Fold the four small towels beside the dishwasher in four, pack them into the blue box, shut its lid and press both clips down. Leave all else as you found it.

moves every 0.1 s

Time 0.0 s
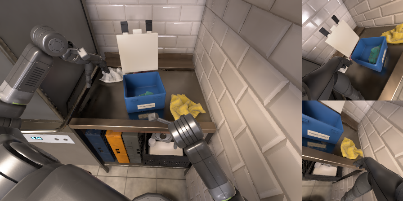C546 R531623318500600500544500590096t515488623i521606624m504606625r487607622l472604602e564622251 L442588368500600500456500410096t515512623i521394624m504394625r487393622l472396602e389582298 E526546

R501499499 L501499499
L507500498501501499500
L517503495502503499500
L526505492504504498500
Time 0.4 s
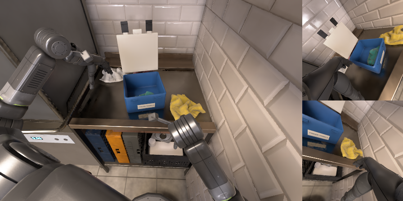C546 R531623318500600500544500590096t515488623i521606624m504606625r487607622l472604602e564622251 L447589367501600502454502411096t515512623i521394624m504394625r487393622l472396602e390583298 E526546

L534507490505505497500
L537508489506506496500
L538508488506506496500
L539508488506506496500
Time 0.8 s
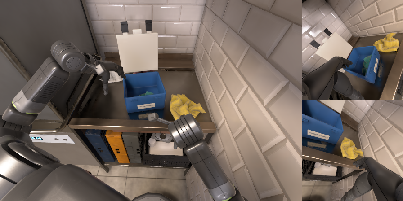C546 R531623318500600500544500590096t515488623i521606624m504606625r487607622l472604602e564622251 L463593362507599510447513416096t515512623i521394624m504394625r487393622l472396602e392589298 E526546

L539508488506506496500
L539509488506506496500
L538509489506506496500
L533507491505506496500
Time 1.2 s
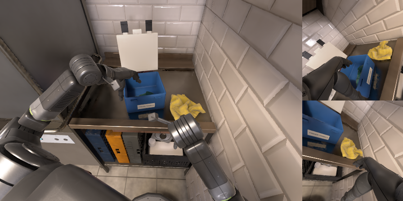C546 R531623318500600500544500590096t515488623i521606624m504606625r487607622l472604602e564622251 L479597358514597518440523423096t515512623i521394624m504394625r487393622l472396602e397595300 E526546

L523504493503504497500
L513502495
L505501498501501499500
hold
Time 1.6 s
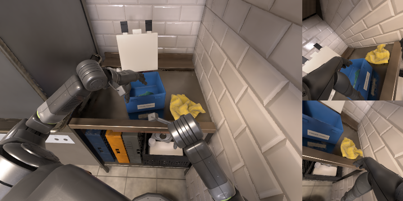C546 R531623318500600500544500590096t515488623i521606624m504606625r487607622l472604602e564622251 L484598357517597520438526426096t515512623i521394624m504394625r487393622l472396602e400598301 E526546

L500499499500500500500
hold
hold
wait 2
L502498500
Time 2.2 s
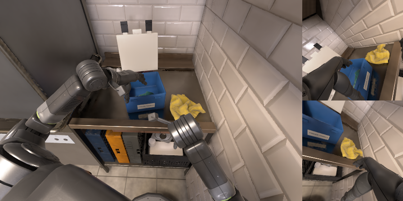C546 R531623318500600500544500590096t515488623i521606624m504606625r487607622l472604602e564622251 L484598357517597520439526425096t515512623i521394624m504394625r487393622l472396602e400598300 E526546

hold
hold
L501499499
B502504506
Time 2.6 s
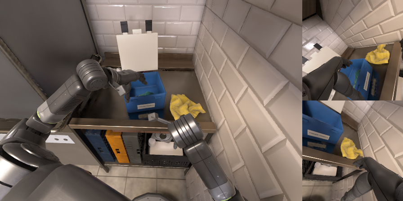C546 R531623318500600500544500590096t515488623i521606624m504606625r487607622l472604602e564622251 L484598357517597520439526425096t515512623i521394624m504394625r487393622l472396602e400598301 E526546

B505514520
B510526538
B513536551
B515542559
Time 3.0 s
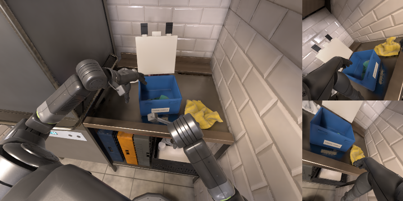C546 R530623319500600500544500590096t515488623i521606624m504606625r487607622l472604602e565622249 L483597357516597520439526425096t515512623i521394624m504394625r487393622l472396602e402598302 E526546

B515542560
B513536553
B510526538
R505498494 B505513520
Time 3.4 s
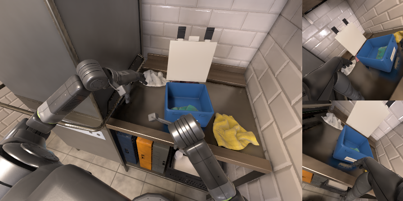C547 R532623317501600499544500590096t515488623i521606624m504606625r487607622l472604602e567622248 L485598356517597520439526425096t515512623i521394624m504394625r487393622l472396602e404598299 E526546

hold
hold
hold
hold
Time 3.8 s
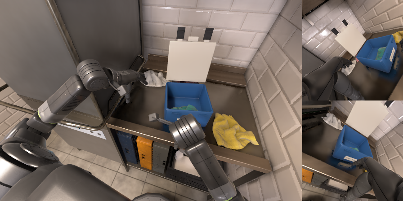C546 R531623319500600500544500590096t515488623i521606624m504606625r487607622l472604602e563622252 L484597357516597520438526426096t515512623i521394624m504394625r487393622l472396602e400598302 E526546

hold
hold
hold
hold
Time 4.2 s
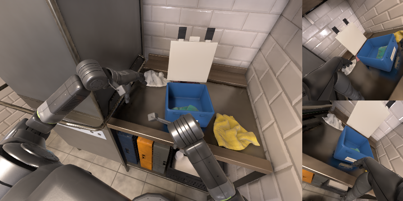C546 R531623318500600500544500590096t515488623i521606624m504606625r487607622l472604602e564622251 L484598357517597520439526425096t515512623i521394624m504394625r487393622l472396602e401598301 E526546

hold
hold
R502500501
R511501504
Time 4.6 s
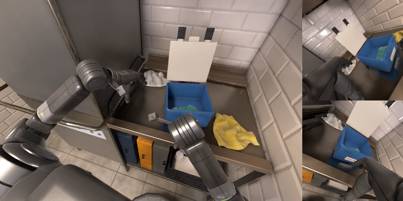C546 R532623319500600500544500590096t515488623i521606624m504606625r487607622l472604602e564622251 L484598357517597520439526425096t515512623i521394624m504394625r487393622l472396602e400598301 E526546

R527503508500501499500e520497498
R545505512501501498500e533495496
R560503514501502498500e543492493
R571499514502503498500e548488491
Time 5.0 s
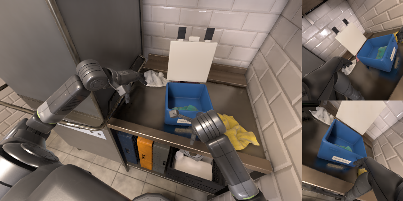C546 R553625324503600501546498589096t515488623i521606624m504606625r487607622l472604602e577620249 L484598357517597520439526425096t515512623i521394624m504394625r487393622l472396602e400598301 E526546

R578492514504503497500e551484488
R579485511505503498500e550481485
R574479506506504498500e545479484
R565477502506504498500e538480484
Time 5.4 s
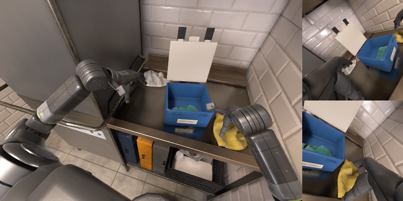C546 R580620329505600506550492587096t515488623i521606624m504606625r487607622l472604602e598613243 L484598357517597520439526425096t515512623i521394624m504394625r487393622l472396602e401598300 E526546

R501499498500500500500
hold
hold
hold
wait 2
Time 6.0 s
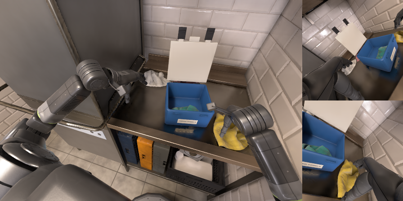C546 R581619329505600507550492586096t515488623i521606624m504606625r487607622l472604602e598613243 L485598357517597520439526425096t515512623i521394624m504394625r487393622l472396602e401598301 E526546

R503500497 L504498498 B500501501
R506500494500501500500 L507498496500501500500 B501503503
R509501490500502500500 L511499495 B503505506
R512501488500502500500 L514499494500502500500 B503506508
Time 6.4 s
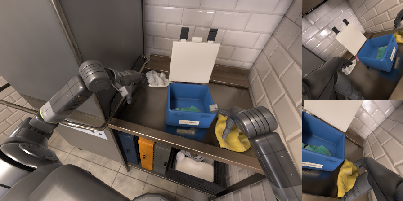C546 R583620327505600507551492586096t515488623i521606624m504606625r487607622l472604602e600613241 L488598355517597520438526426096t515512623i521394624m504394625r487393622l472396602e403598302 E526546

R514500487500502500500 L516499493500502500500 B504508510
R515500485500502500500 L517499493500502500500 B504508511
R514501486500502501500 L517499494500502500500 B504508511
R513501489 L515499495500502500500 B503507509
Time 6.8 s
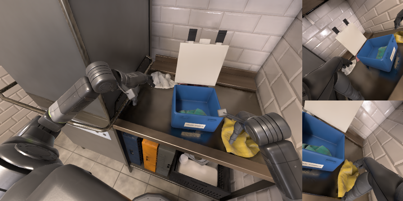C546 R588620321505600507553492584096t515488623i521606624m504606625r487607622l472604602e603614235 L494598353518596519436526428096t515512623i521394624m504394625r487393622l472396602e408600305 E526546

R510501491500501500500 L512499496 B503505506
R500499503500500500500 L499499501500499500500 B499498497
hold
hold
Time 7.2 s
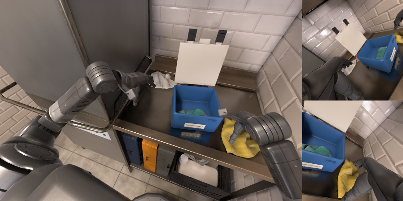C546 R588619322504600507553492584096t515488623i521606624m504606625r487607622l472604602e602614235 L493598353518596519436526428096t515512623i521394624m504394625r487393622l472396602e407600305 E526546

R501500497
hold
hold
hold
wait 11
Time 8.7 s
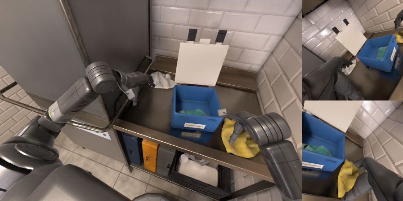C546 R588620321505600507553492584096t515488623i521606624m504606625r487607622l472604602e602614236 L493598353518596519436526428096t515512623i521394624m504394625r487393622l472396602e407600305 E526546

R499499501 L499499500 B499498498
R496499504500499500500 L495498501500499500500 B499497495
B501501501
hold
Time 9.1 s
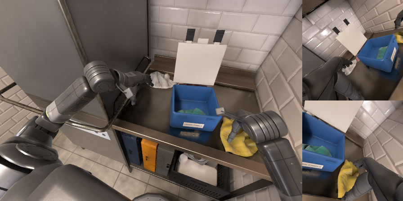C546 R586620323505600507553492585096t515488623i521606624m504606625r487607622l472604602e600614238 L491597354518596520437526427096t515512623i521394624m504394625r487393622l472396602e405599305 E526546

E499500
E483500
E455499
R501499498 E422499
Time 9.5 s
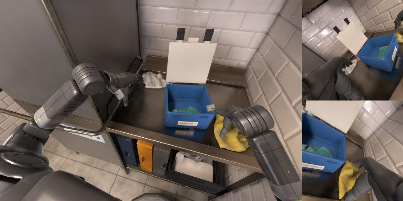C546 R575620332504600507543492590096t515488623i521606624m504606625r487607622l472604602e599614248 L478598352516596521445526421096t515512623i521394624m504394625r487393622l472396602e397599293 E520546

E401499
E399499
E419499
E451499
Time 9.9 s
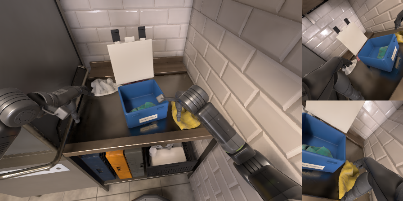C546 R529620352501600508505492600096t515488623i521606624m504606625r487607622l472604602e583614285 L431598333506596526480526406096t515512623i521394624m504394625r487393622l472396602e380599247 E497546

hold
hold
hold
hold
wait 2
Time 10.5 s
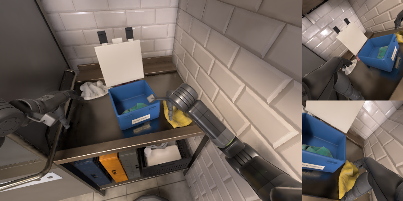C546 R523620354501600508500492600096t515488623i521606624m504606625r487607622l472604602e580614289 L426598329505596526485526405096t515512623i521394624m504394625r487393622l472396602e379599241 E494546

Re497502498
Re487510493
Re478516489
Re473518487
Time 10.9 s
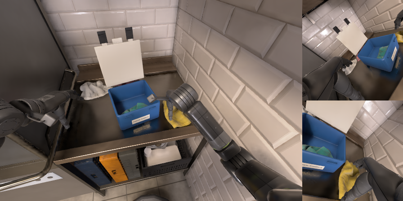C546 R523620354500600508500492600096t515488623i521606624m504606625r487607622l472604602e575618286 L426598329505596526485526405096t515512623i521394624m504394625r487393622l472396602e379600241 E494546

Re471516486
Re476512488
hold
hold
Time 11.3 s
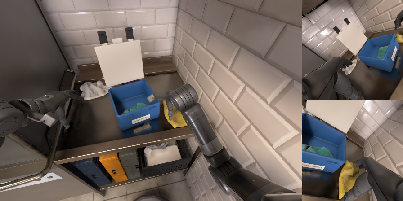C546 R523620354500600508500492600096t515488623i521606624m504606625r487607622l472604602e566623282 L426598329505596526485526405096t515512623i521394624m504394625r487393622l472396602e380600242 E494546

hold
R503499499 L503499500 B500501501
R507499498500501500500 L507499501500501500500 B501503503
R512499497 L512499501500502500500 B502505507
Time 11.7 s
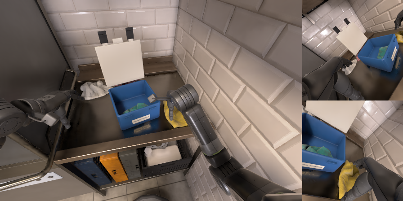C546 R524620353501600508500492600096t515488623i521606624m504606625r487607622l472604602e566623281 L428598330505596526484526405096t515512623i521394624m504394625r487393622l472396602e379600243 E494546

R517499496500502500500 L515500502500502500500 B503508510
R522499495500503500500 L519500503500502500500 B504510512
R524500493500503500500 L522499504500503500500 B504512514
R527500492500503500500 L524499503500503500500 B505513516
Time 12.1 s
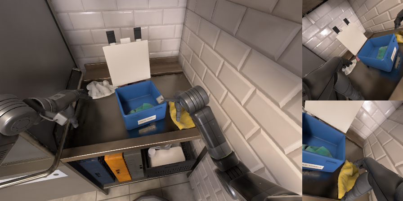C546 R533620351501600508504492600096t515488623i521606624m504606625r487607622l472604602e572624278 L436598331506597525481526405096t515512623i521394624m504394625r487393622l472396602e383602249 E494546

R528499491500503500500 L526499502501503500500 B505513516
R527499491500503500500 L526499502500503500500 B505513516
R526500492500503500500 L525498502500503500500 B505512515
R523499492500503500500 L521499501500503500500 B504511513
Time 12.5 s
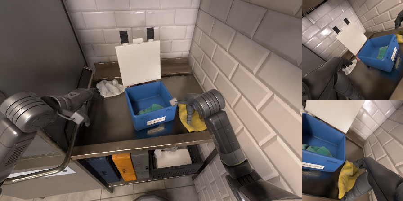C546 R545620347501600508509492599096t515488623i521606624m504606625r487607622l472604602e579625272 L447598332507596526477526406096t515512623i521394624m504394625r487393622l472396602e389605257 E494546

R519499493500502500500 L518499501500503500500 B503509511
R514499494500502499500 L514499500 B503507508
R510500496 L509499499500501500500 B502504506
hold
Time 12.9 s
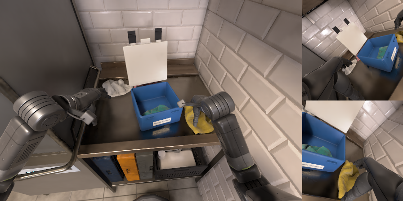C546 R551620345502600508511492599096t515488623i521606624m504606625r487607622l472604602e583625269 L452598332508596525474526407096t515512623i521394624m504394625r487393622l472396602e392606261 E494546

hold
R501499499
L501499499
hold
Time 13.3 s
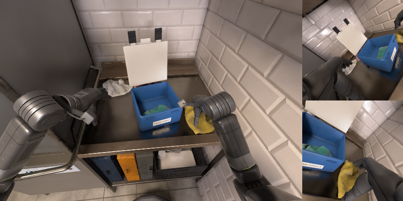C546 R551620345502600508511492599096t515488623i521606624m504606625r487607622l472604602e583625269 L453598332508597525474526407096t515512623i521394624m504394625r487393622l472396602e392606261 E494546

L500499500
hold
hold
hold
Re492503499
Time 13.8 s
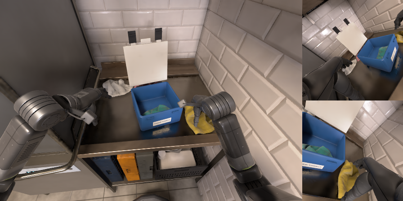C546 R551620345502600508511492599096t515488623i521606624m504606625r487607622l472604602e583625269 L453598332508596525474526407096t515512623i521394624m504394625r487393622l472396602e392606261 E494546

Re479509496
Re469511495
Re466510495
Re465508495
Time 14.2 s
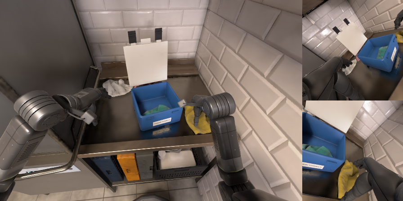C546 R551620345502600508511492599096t515488623i521606624m504606625r487607622l472604602e571629267 L453598332508596525474526407096t515512623i521394624m504394625r487393622l472396602e392606261 E494546

Re464507496
Re471504497
hold
hold
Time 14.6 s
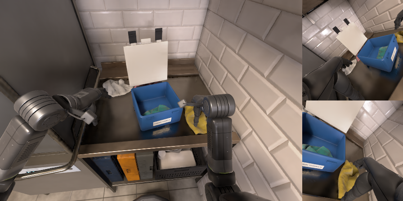C546 R551620345502600508511492599096t515488623i521606624m504606625r487607622l472604602e560631266 L453598332508596525474526407096t515512623i521394624m504394625r487393622l472396602e392606261 E494546

hold
R506501503t500505501i500495501m500495500r500495500l500497502e511499502
R512502506500501499500t500510501i500490501m500489500r500489500l500492504e523497503
R518503509500501498500t500511501i500488501m500488500r500488500l500491505e529495504
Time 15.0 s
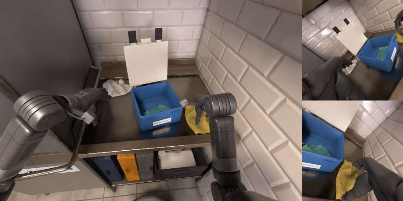C546 R555621347503600508512492599088t515495624i521598626m504599625r488599622l472599605e565630267 L453598332508596525474526407096t515512623i521394624m504394625r487393622l472396602e392606261 E494546

R522504511500501497500t500513500i500488500m500488500r500488500l501492504e529494503
R523505512500502497500t500512500i500489500m500488500r500488500l501494503e522495503
R523505512500502498500t500505500i500498500m500498500r500494500l501494502
R522506511500501498500t501518500i500491500m500494500r500495500l500493502
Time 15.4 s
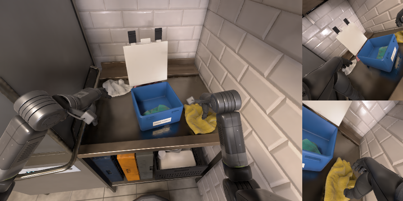C546 R565623352507599507514492599067t515507624i521588626m504589625r488587622l473590609e574628268 L453598332508596525474526407096t515512623i521394624m504394625r487393622l472396602e392606261 E494546

R521507510500501497500t500503500i500497500l500498501
R521509510500501497500t500511500i500494500m500496500l500498500
R520511510500501498500t499494500i500501500l500499500
R519513509500500498500
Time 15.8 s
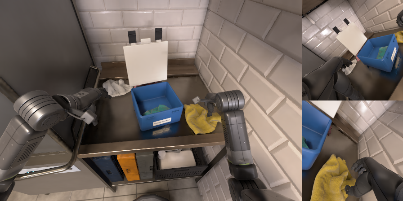C546 R574628357511599507515492599055t515514625i521583626m504585625r488585622l473587609e578627268 L453598332508596525474526407096t515512623i521394624m504394625r487393622l472396602e392606261 E494546

R518515508500500498500
R516516507500500498500
R516517506500500497500
R513518505
